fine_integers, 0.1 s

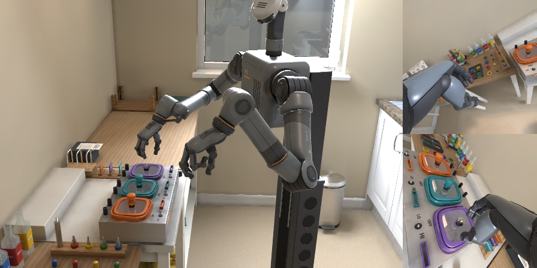R 505 -187 1031, 1 0 -100, 93 36 1, 42, tips 17 18 124, 26 76 125, 6 76 124, -13 40 66. L 455 436 1240, 0 -1 -100, -100 -1 0, 36, tips 17 -20 124, 26 -73 124, 6 -73 124, -13 -40 67. Base. Camera 734 1464 1767, -25 -90 -36, -96 26 1
50517,-18745,103149,17652,25879,34,4189,1665,1779,12370,2618,7602,12492,560,7633,12437,-1313,4047,6629,45474,43571,123976,22239,-22117,86,3601,1657,-2046,12392,2589,-7282,12443,560,-7311,12422,-1312,-4046,6674,0,0,0

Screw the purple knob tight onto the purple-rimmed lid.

49128,-22000,101937,15606,27253,-20,4178,1696,1786,12288,2609,7609,12415,560,7638,12433,-1320,4047,6639,45492,43634,123949,22244,-22117,79,3651,1648,-2050,12395,2595,-7312,12443,560,-7381,12426,-1316,-4045,6684,3,0,1
